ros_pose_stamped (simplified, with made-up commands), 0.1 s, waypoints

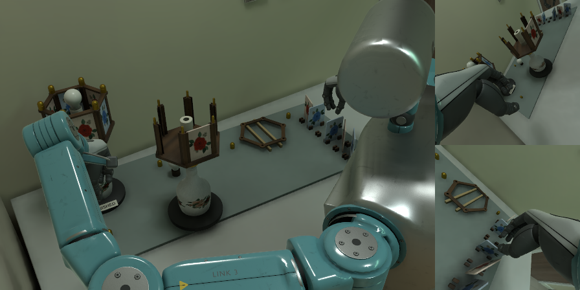R 353 -527 131, -2 1 -100, 85 -53 -2, 15, tips 15 31 124, 24 62 125, 6 62 126. L 579 220 313, 0 0 -100, -50 87 0, 34, tips 15 -22 124, 24 -71 125, 7 -71 125. Base. Camera 2 682 927, 43 -67 -60, -86 -51 -5
right_pose: {position: {x: 0.3535, y: -0.5265, z: 0.1315}, orientation: {x: -0.874, y: -0.487, z: 0.006, w: 0.010}}
right_gripper: {position: 0.0155}
right_thumb: {thumb_x: 0.0151, thumb_y: 0.0314, thumb_z: 0.1243}
right_index: {index_x: 0.0237, index_y: 0.0622, index_z: 0.1253}
right_middle: {middle_x: 0.0061, middle_y: 0.0617, middle_z: 0.1257}
left_pose: {position: {x: 0.5786, y: 0.2200, z: 0.3129}, orientation: {x: -0.257, y: 0.966, z: -0.001, w: 0.001}}
left_gripper: {position: 0.0340}
left_thumb: {thumb_x: 0.0155, thumb_y: -0.0223, thumb_z: 0.1242}
left_index: {index_x: 0.0240, index_y: -0.0714, index_z: 0.1253}
left_middle: {middle_x: 0.0066, middle_y: -0.0712, middle_z: 0.1251}
base: {forward: 0.0000, left: 0.0000, turn_left: 0.000}

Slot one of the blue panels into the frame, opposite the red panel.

right_pose: {position: {x: 0.3545, y: -0.5282, z: 0.1235}, orientation: {x: -0.874, y: -0.486, z: 0.006, w: 0.008}}
right_gripper: {position: 0.0158}
right_thumb: {thumb_x: 0.0152, thumb_y: 0.0311, thumb_z: 0.1245}
right_index: {index_x: 0.0236, index_y: 0.0622, index_z: 0.1249}
right_middle: {middle_x: 0.0061, middle_y: 0.0618, middle_z: 0.1256}
left_pose: {position: {x: 0.5784, y: 0.2211, z: 0.3124}, orientation: {x: -0.256, y: 0.967, z: -0.001, w: 0.001}}
left_gripper: {position: 0.0339}
left_thumb: {thumb_x: 0.0156, thumb_y: -0.0221, thumb_z: 0.1243}
left_index: {index_x: 0.0240, index_y: -0.0708, index_z: 0.1253}
base: {forward: 0.0000, left: -0.0001, turn_left: 0.000}
